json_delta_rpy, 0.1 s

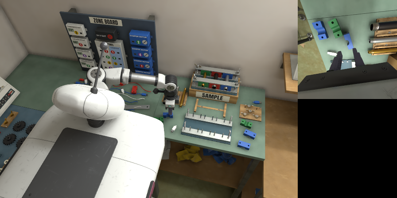R 625 -125 934, 0 1 -100, 99 14 0, 33. Base. Camera -185 -329 2034, 60 24 -76, 29 -95 -8

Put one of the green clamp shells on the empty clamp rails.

{"arm": {"position": {"x": -7.8, "y": 14.7, "z": -5.1}, "rotation": {"roll": -0.1, "pitch": -0.1, "yaw": 2.2}, "grip": 0.36}}
